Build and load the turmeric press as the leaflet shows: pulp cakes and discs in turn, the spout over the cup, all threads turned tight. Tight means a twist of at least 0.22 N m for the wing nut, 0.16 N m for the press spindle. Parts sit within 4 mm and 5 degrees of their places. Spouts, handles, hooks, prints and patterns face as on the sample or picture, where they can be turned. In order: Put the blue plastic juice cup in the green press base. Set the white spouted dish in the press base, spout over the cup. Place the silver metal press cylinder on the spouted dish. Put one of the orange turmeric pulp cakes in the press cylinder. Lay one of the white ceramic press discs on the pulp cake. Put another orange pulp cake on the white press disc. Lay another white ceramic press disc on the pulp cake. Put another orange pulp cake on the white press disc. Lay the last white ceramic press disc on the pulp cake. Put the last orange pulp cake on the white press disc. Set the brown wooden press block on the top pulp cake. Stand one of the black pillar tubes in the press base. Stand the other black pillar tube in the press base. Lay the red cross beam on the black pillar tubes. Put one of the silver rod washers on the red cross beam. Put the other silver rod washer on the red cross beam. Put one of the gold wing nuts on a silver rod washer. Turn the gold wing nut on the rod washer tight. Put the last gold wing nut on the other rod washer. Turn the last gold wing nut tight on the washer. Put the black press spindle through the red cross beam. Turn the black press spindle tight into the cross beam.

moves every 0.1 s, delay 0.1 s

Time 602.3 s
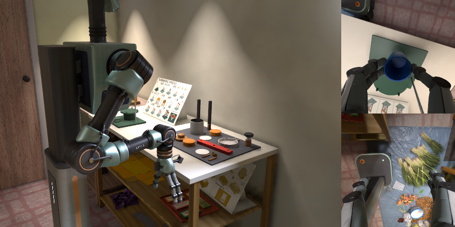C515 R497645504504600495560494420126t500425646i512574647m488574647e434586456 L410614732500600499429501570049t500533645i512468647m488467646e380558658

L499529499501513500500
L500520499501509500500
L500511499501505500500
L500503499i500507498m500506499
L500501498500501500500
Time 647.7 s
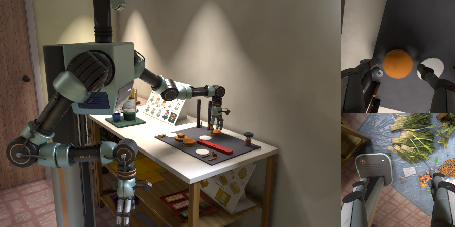C515 R465645463500600494491494401126t500425646i512574647m488574647e386586469 L571635667500600500443500418083t500550645i512451647m488451647e498568635

L499500499500500500500
hold
hold
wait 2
L500498500
hold
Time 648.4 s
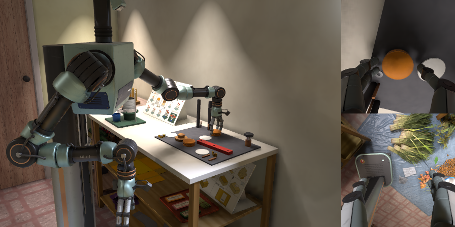C515 R465645463500600494491494401126t500425646i512574647m488574647e386586469 L571636668500600500443500418083t500550645i512451647m488451647e499568635

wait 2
Lt500495500i500504500m500504500
hold
Li500504500m500504500
Lt500498500i500504500m500504500
Li500504500m500504500
Lt500498500i500504500m500504500
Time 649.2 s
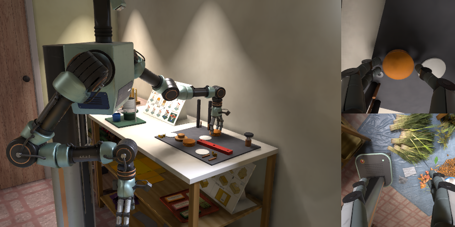C515 R465645463500600494491494401126t500425646i512574647m488574647e386586469 L571636668500600500443500418073t500546645i512456647m488456647e499568635

Lt500497500i500505500m500504500
Lt500495500i500505500m500505500
Lt500495500i500505500m500505500
Lt500499500i500500499m500505500
Lt500498500i500502500m500501500
Lt500494499i500504499m500503499
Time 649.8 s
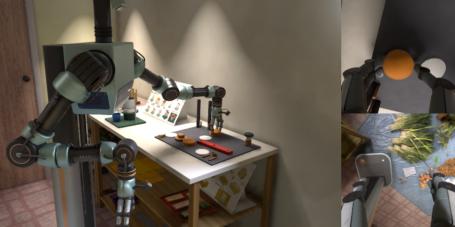C515 R465645463500600494491494401126t500425646i512574647m488574647e386586469 L571636668500600500443500418065t500543646i512461647m488461647e499568635

Lt500493499i500505499m500504499
Li500505499m500505499
L499495499t500493500i500506500
L499490499
L498482500i500505500
L497471502
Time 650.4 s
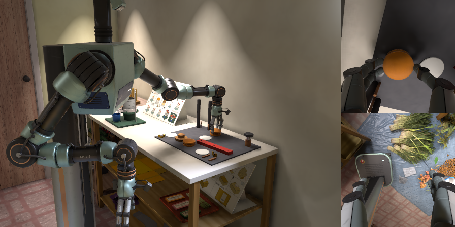C515 R465645463500600494491494401126t500425646i512574647m488574647e386586469 L571632668500600500442500418062t500541646i512462647m488462647e498568636

L495461505
L493453507500501500500
L492449508
L491446509500501500500
L491448509500501500500
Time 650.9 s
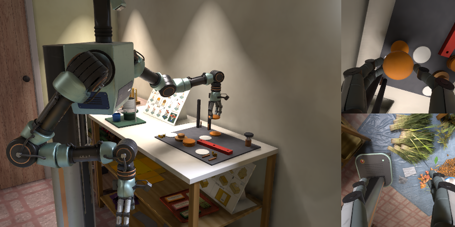C515 R465645463500600494491494401126t500425646i512574647m488574647e386586469 L568608672500600500442500419062t500541646i512462647m488462647e494563644

L491446510500501500500
L490453511
L487465514500501500500
L487477515
L489490512
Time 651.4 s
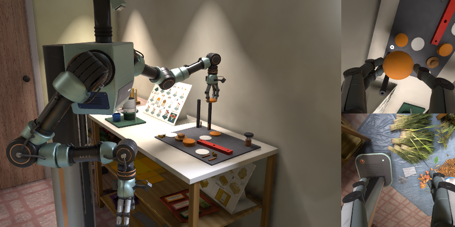C515 R465645463500600494491494401126t500425646i512574647m488574647e386586469 L562587679500600501440501420062t500541646i512462647m488462647e492554650

L493498507
hold
hold
hold
hold
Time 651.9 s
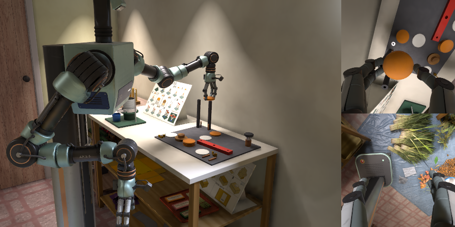C515 R465645463500600494491494401126t500425646i512574647m488574647e386586469 L561587681500600500440500420062t500541646i512462647m488462647e491553651

L498498499
L498499499
L498499499
hold
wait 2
B500500502
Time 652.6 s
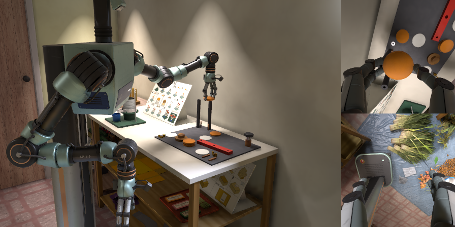C515 R465645463500600494491494401126t500425646i512574647m488574647e386586469 L561587681500600500440500420062t500541646i512462647m488462647e491553651

B501500506
B501500510
B501501513
B501501514
B502501515
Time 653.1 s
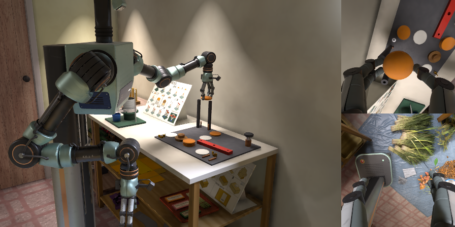C515 R468645464500600494494494400126t500425646i512574647m488574647e388586468 L557587685500600501443500418062t500541646i512462647m488462647e488553653

B502500515
B501500514
B501501511
B500501507
hold
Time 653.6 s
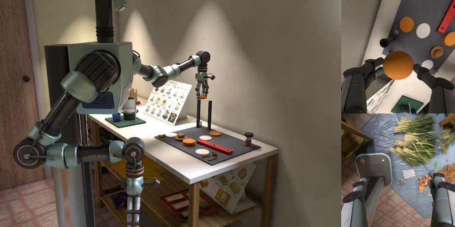C515 R472645467500600494499494400126t500425646i512574647m488574647e392586466 L549587692500600501447500415062t500541646i512462647m488462647e482553657

hold
hold
hold
hold
hold
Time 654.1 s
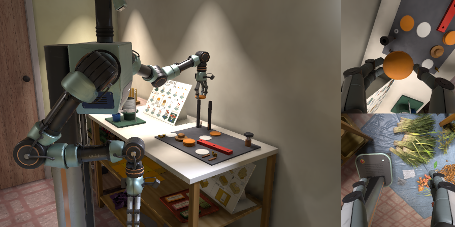C515 R472645467500600494499494400126t500425646i512574647m488574647e392586466 L549587692500600500447500415062t500541646i512462647m488462647e482553657

hold
hold
hold
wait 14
B499500504
B495500516
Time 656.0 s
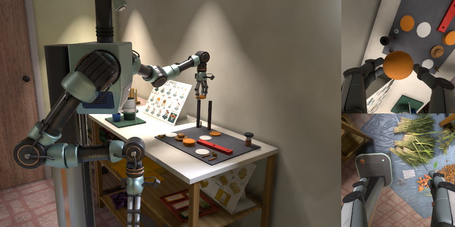C515 R472645467500600494499494400126t500425646i512574647m488574647e392586466 L549587692500600500447500415062t500541646i512462647m488462647e482553657

B489500533
B483500549
B479501560
B477501566
B477500567
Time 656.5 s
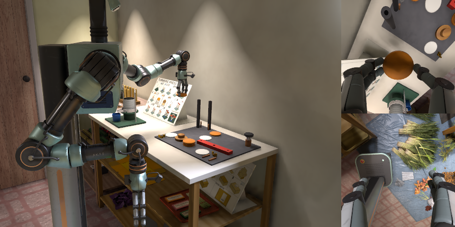C515 R474644476501600494518494402126t500425646i512574647m488574647e396585461 L508587712500600501463500407062t500541646i512462647m488462647e449553665

B479499563
B483500552
B488500539
B493500523
hold
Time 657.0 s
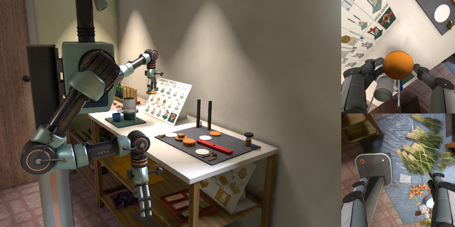C515 R474644485503600494535494406126t500425646i512574647m488574647e401586456 L468587723500600500480501402062t500541646i512462647m488462647e418553667

hold
hold
hold
hold
hold
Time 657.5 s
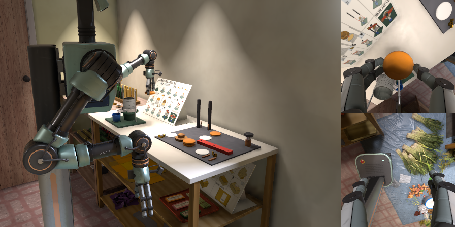C515 R475645485502600494535494406126t500425646i512574647m488574647e401586456 L469587723500600500480500402062t500541646i512462647m488462647e418553667

L496497502
L493497507
L487495516500499500500
L480493523500498500500
L472490528500497500500
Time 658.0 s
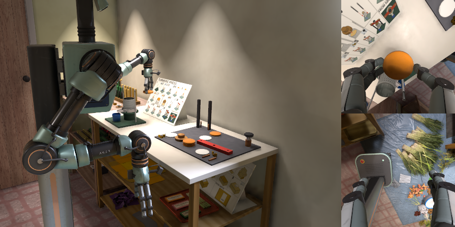C515 R475645485502600494535494406126t500425646i512574647m488574647e401586457 L463586730500600500482500402062t500541646i512462647m488462647e418550668

L464490530501497500500
L458492527501497500500
L455496522501497500500
L458507515500496500500
L461519508500496500500
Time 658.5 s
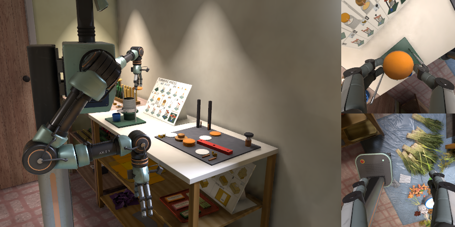C515 R475645485502600494535494406126t500425646i512574647m488574647e401586456 L442585744500600500488500401062t500541646i512462647m488462647e413541671

L469526503
L476525502501498500500
L485517500
L492509499500499500500
L496504499
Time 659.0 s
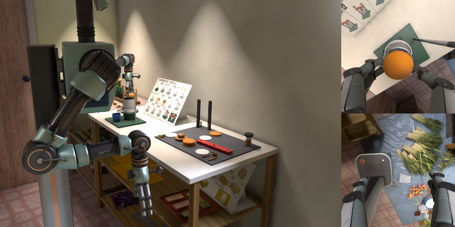C515 R475645485502600494535494406126t500425646i512574647m488574647e401586456 L431596745500600500491500400062t500541646i512462647m488462647e403544671

hold
hold
hold
L499500498500500498500
L500501498499500496500
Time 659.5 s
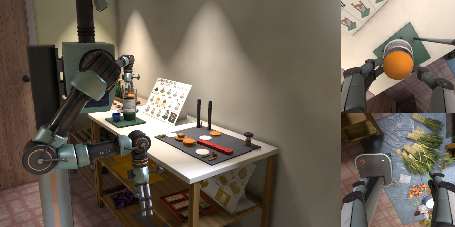C515 R475645485502600494535494406126t500425646i512574647m488574647e401586456 L431597745501600500491500400062t500541646i512462647m488462647e402544671

L499503498498500495500
L500505498497500494500
L500505499
L500504499
hold
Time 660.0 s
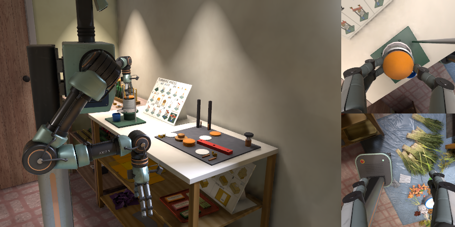C515 R475645485502600494535494406126t500425646i512574647m488574647e401586456 L431600745508600497491497400062t500541646i512462647m488462646e404544671

L499499498
hold
hold
Lt500497500i500503500m500502500
Lt500499500i500500501m500500501
Lt500501500i500498500m500498500
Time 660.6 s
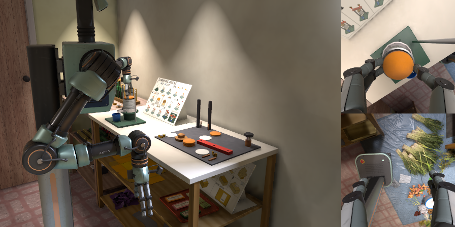C515 R475645485502600494535494406126t500425646i512574647m488574647e401586456 L431600745508600497491498400063t500541646i512462647m488462646e403544671

Lt500503500i500497500m500497500
Lt500504500i500496500m500496500
Lt500503500i500497500
Lt500501500i500497500m500497500
hold
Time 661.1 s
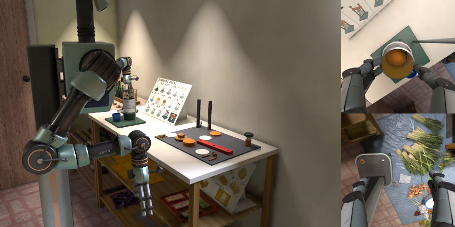C515 R475645485502600494535494406126t500425646i512574647m488574647e401586456 L431600745508600497491497400070t500545646i512458647m488458647e403544671

L500496498
L500492498
L499486499
L499479499
L499478498
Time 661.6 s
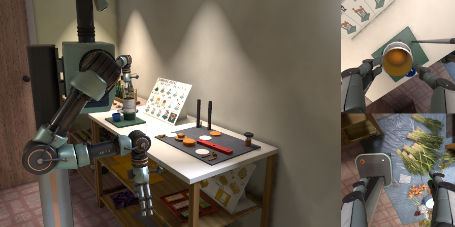C515 R475645485502600494535494406126t500425646i512574647m488574647e401586456 L431595745508600497491497400072t500545646i512456647m488457647e403542671

L500482498
L499489498
L499495499
hold
L500499498
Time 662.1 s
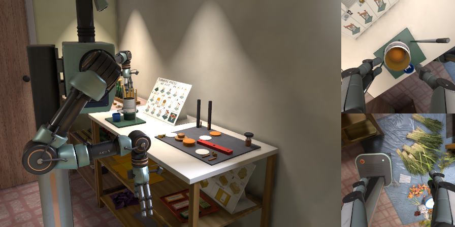C515 R475645485502600494535494406126t500425646i512574647m488574647e401586456 L431591745508600497491497400072t500545646i512456647m488457647e403540672

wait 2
Lt500501500i500498500m500498500
Lt500509502i500491501m500491502
Lt500519502i500481501m500482502
Lt500523501i500475500m500474500
Lt500518499i500482499m500482499
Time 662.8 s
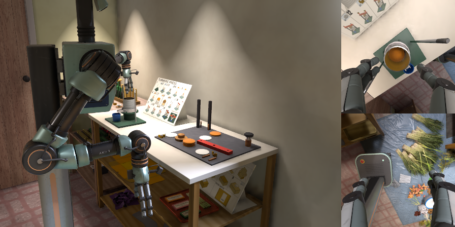C515 R475645485502600494535494406126t500425646i512574647m488574647e401586456 L431591745508600497491497400098t500558648i512443649m488444649e402540672

Lt500510499i500487498m500487498
Lt500508498
hold
Lt500502499
L501496498t500491500i500508500m500508500
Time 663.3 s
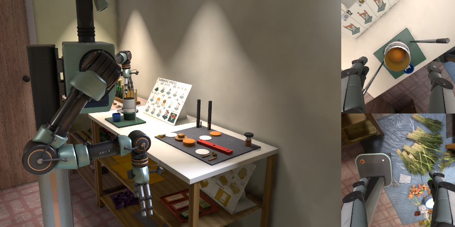C515 R475645485502600494535494406126t500425646i512574647m488574647e401586456 L431591745508600497491497400126t500576646i512426647m488427647e402540672

L503491496500499500500t500487500i500512500m500511500
L506483493500498500500i500511499m500511499
L510475491500497500500t500492499i500510499m500510499
L517470485500496500500t500493500i500511500m500511500
L526467479501495500500t500494500i500512500m500512500
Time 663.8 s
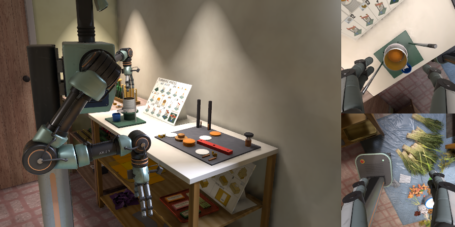C515 R475645485502600494535494406126t500425646i512574647m488574647e401586456 L434583743508600497495497400103t500561646i512441646m488442647e400539672

L533478474501495500500t500494500i500511500m500511500
L538495470500494500500t500493500i500505500m500505500
L539511470499494500500t500493500i500504500m500504500
L539522471500495500500i500501500m500501500
L537527472500495500500i500507500m500507500
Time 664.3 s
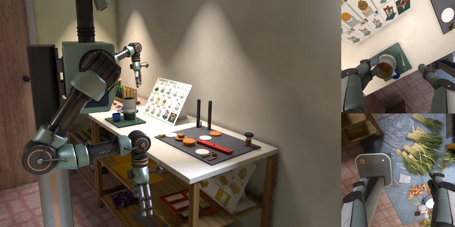C515 R475645485502600494535494406126t500425646i512574647m488574647e401586456 L453579729507600499505498400081t500551646i512453647m488453647e401545670

L535528472500495500500t500500499i500501500m500501500
L535528472500495500500t500499500i500502500m500502500
L536529472501495500500t500489500i500507500m500506500
L536528472501495500500t500497500i500499500m500499500
L536529472500494500500
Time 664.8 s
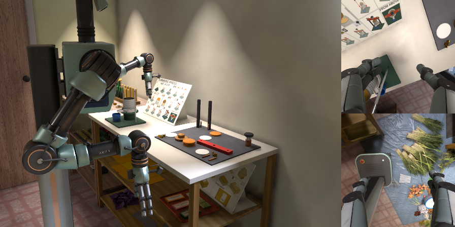C515 R475645485502600494535494406126t500425646i512574647m488574647e401586456 L472595714507600500514499401069t500545646i512459647m488458647e410560665

L535528473500494500500m500496500
L535528473501495500500
L535528472501495500500
L535528472501495500500
L532526475501495500500
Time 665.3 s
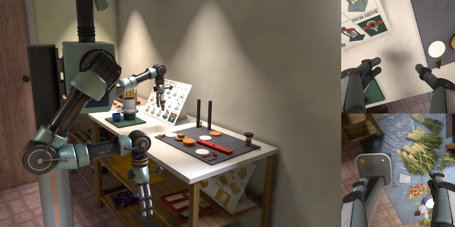C515 R475645485502600494535494406126t500425646i512574647m488574647e401586457 L490610701506600501524500403074t500546646i512455647m488455647e423570656

L528522478501496500500
L521517482500497500500
L514510488500498499500
L507505494
L502501497
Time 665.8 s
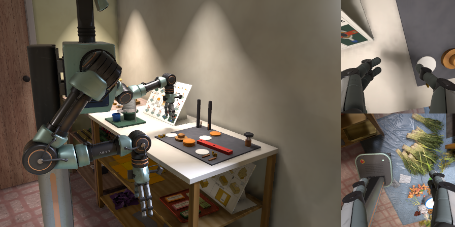C515 R475645485502600494535494406126t500425646i512574647m488574647e401586456 L504621691506600502530500405075t500547646i512455647m488455647e435577646

hold
hold
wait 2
L499499500
L499499501
hold
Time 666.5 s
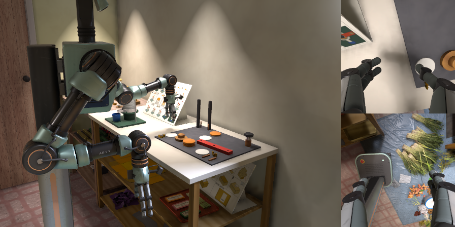C515 R475645485502600494535494406126t500425646i512574647m488574647e401586456 L504622691506600502530500405075t500547646i512455647m488455647e435577646

hold
hold
B501500495
B504501481
B507502463
B509503451
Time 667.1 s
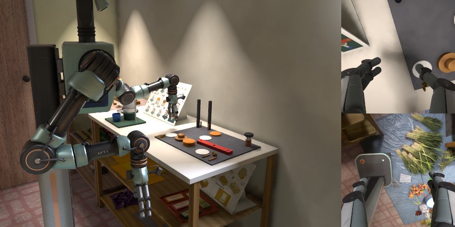C515 R474645483502600494531494405126t500425646i512574647m488574647e400586457 L510621688507600502527500404075t500547646i512455647m488455647e438576646

B509503449
B507503459
B504502476
hold
L496498500
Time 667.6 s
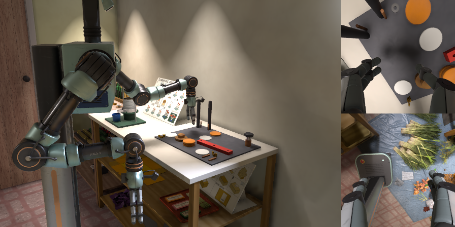C515 R470645477501600494518494402126t500425646i512574647m488574647e392585462 L535622675506600501513500401075t500547646i512455647m488455647e459577643

hold
hold
hold
L503501496
L507502491500499500500
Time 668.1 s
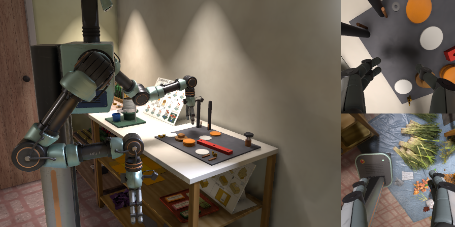C515 R470645477501600494518494402126t500425646i512574647m488574647e392586462 L534622675506600501513500401075t500547646i512455647m488455647e458576643

L514506483501497500500
L522509475501496500500
L528513468501495500500
L533515464501494500500
L530514467501495501500
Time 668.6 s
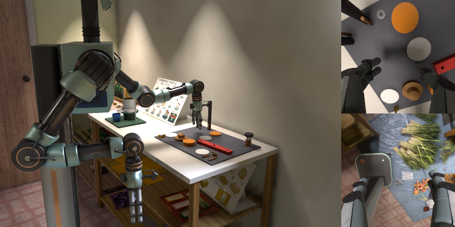C515 R470645477501600494518494402126t500425646i512574647m488574647e392586462 L545627663506600502520501402075t500547646i512455647m488455647e466577634

L525511472500496500500
L517507480500497500500
L509503489
L504501495500499499500
hold
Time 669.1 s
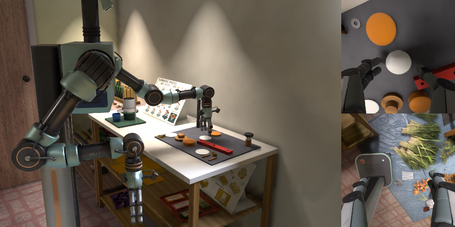C515 R470645477501600494518494402126t500425646i512574647m488574647e392586462 L555632652505600503526502403075t500547646i512455647m488455647e477573624

hold
hold
L499503499
L499507499501500500500
L499512500
L499514500
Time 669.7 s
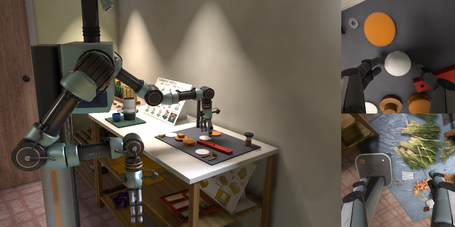C515 R470645477501600494518494402126t500425646i512574647m488574647e392586462 L556635652505600504526502403075t500547646i512455647m488455647e477573623

L500511499
L500507499
L499503500
hold
hold
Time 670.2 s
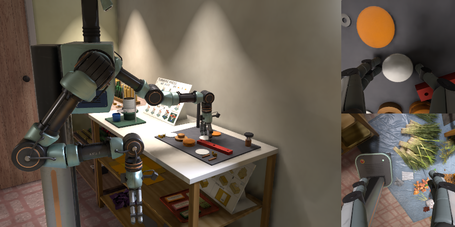C515 R470645477501600494518494402126t500425646i512574647m488574647e392586462 L556639652505600504526502403075t500547645i512455647m488455647e478573623

hold
L499502499t500495496i500505495m500505495
L499505499
L499507500t500493493i500505493m500505493
L498507501t500492493i500504493m500504493
L498508502i500504493m500505493
